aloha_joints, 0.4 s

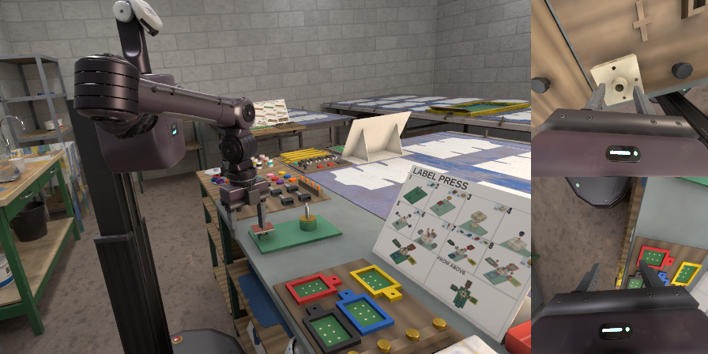R joints 127 69 -136 130 -74 2 -159, 353 -289 211, 0 0 -100, 82 57 0, 70. L joints 91 109 -126 119 -59 -17 -87, 229 446 73, 0 0 -100, -5 -100 0, 50. Torso joints 813. Base. Camera 429 -1051 575, -3 96 -29, 100 0 -9
[1.594, 1.900, -2.196, 2.083, -1.034, -0.291, -1.515, 0.46, 2.210, 1.209, -2.368, 2.262, -1.290, 0.043, -2.781, 0.64, 0.813, 0.000, 0.000, 0.000]

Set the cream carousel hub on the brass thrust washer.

[1.491, 1.838, -2.190, 2.050, -0.922, -0.284, -1.510, 0.46, 2.210, 1.210, -2.368, 2.263, -1.291, 0.042, -2.781, 0.64, 0.813, 0.000, 0.000, 0.000]
